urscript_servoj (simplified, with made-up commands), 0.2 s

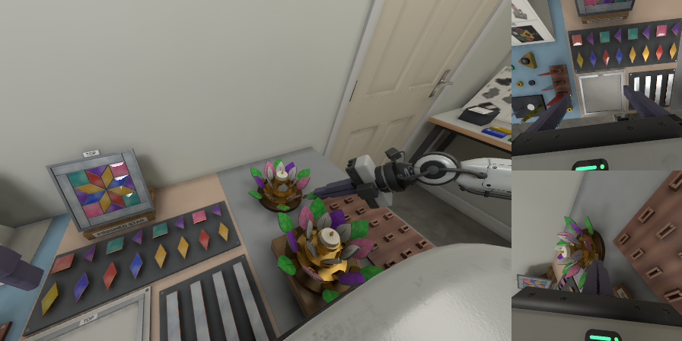R joints 68 115 -89 132 -74 28 61, 372 -369 78, 60 37 -71, -61 -37 -70, 2. L joints 119 64 -92 120 -66 103 -121, 350 270 219, 0 0 -100, 0 -100 0, 128. Torso joints 308. Base. Camera 145 -37 478, 67 -33 -66, -44 -90 0
right: servoj([1.1898, 2.0122, -1.5564, 2.2985, -1.2945, 0.4814, 1.0593])
right: rq_move(251)
left: servoj([2.0788, 1.1096, -1.6140, 2.1019, -1.1600, 1.8057, -2.1039])
left: rq_move(0)
set_torso([0.308])
set_base([0.000, 0.000, 0.0000])

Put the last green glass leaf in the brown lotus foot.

right: servoj([1.1802, 1.9976, -1.5565, 2.2946, -1.3120, 0.4698, 1.0764])
right: rq_move(255)
left: servoj([2.0793, 1.1105, -1.6137, 2.1030, -1.1597, 1.8058, -2.1035])
set_base([0.000, 0.000, 0.0002])
